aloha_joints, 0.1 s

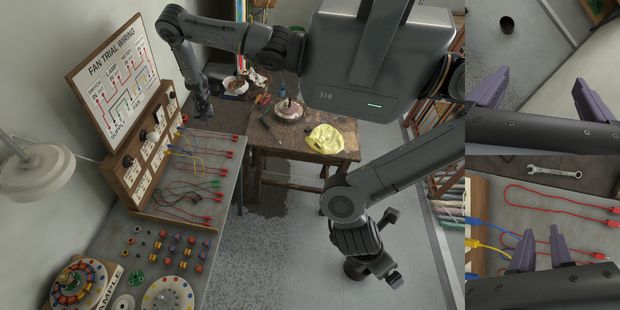R joints -22 102 -85 106 8 -14 60, -76 -620 134, -16 -16 -97, -52 85 -5, 24. L joints 120 -5 -140 89 -75 41 123, 457 152 387, -22 48 -85, 67 71 22, 94. Torso joints 607. Camera 771 -65 1040, -59 -28 -76, -39 92 -4
[2.090, -0.090, -2.435, 1.554, -1.307, 0.715, 2.143, 1.00, -0.388, 1.777, -1.487, 1.856, 0.137, -0.243, 1.050, 0.26, 0.607]

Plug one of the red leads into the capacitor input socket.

[2.090, -0.089, -2.435, 1.554, -1.307, 0.715, 2.143, 1.00, -0.354, 1.759, -1.470, 1.814, 0.021, -0.053, 1.340, 0.26, 0.607]
